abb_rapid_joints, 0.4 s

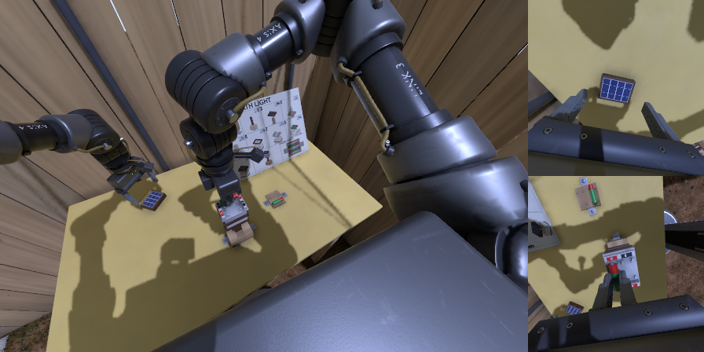R joints 117 7 -103 121 -68 18 110, 393 -45 226, 0 0 -100, -100 -9 0, 13. L joints 103 11 -139 68 -49 28 -159, 643 224 84, 0 0 -100, -76 65 0, 96. Torso joints 783. Base. Camera 121 -30 623, 58 -25 -77, -40 -92 0
T_ROB_R: MoveAbsJ [116.6,6.7,-102.7,121.5,-67.8,17.6,109.9], vmax, fine, tool0;
T_ROB_R: g_MoveTo 12.6;
T_ROB_L: MoveAbsJ [103.2,11.5,-139.3,68.3,-49.1,28.1,-158.6], vmax, fine, tool0;
T_ROB_L: g_MoveTo 95.7;
Set_torso [782.6];
Set_base [0.0,0.0,0.0];

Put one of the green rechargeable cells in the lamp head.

T_ROB_R: MoveAbsJ [115.8,6.5,-103.3,121.5,-67.7,16.5,109.4], vmax, fine, tool0;
T_ROB_R: g_MoveTo 0.0;
